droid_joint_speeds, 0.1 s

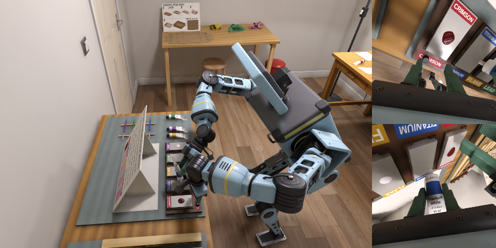R joints 144 7 -113 94 -131 44 -65, 629 110 106, 68 44 -59, -20 88 43, 33. L joints 149 40 -115 90 -68 75 55, 584 227 76, 1 -12 -99, 19 -98 12, 46. Torso joints 257. Base. Camera 736 840 972, -15 -77 -63, -98 20 -1

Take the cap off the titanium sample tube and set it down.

[-0.02, 0.00, -0.01, -0.01, -0.02, -0.02, 0.00, 0.71, -0.02, 0.10, 0.01, -0.05, 0.34, -0.40, 1.14, 0.58, 0.001, 0.000, 0.000, 0.00]
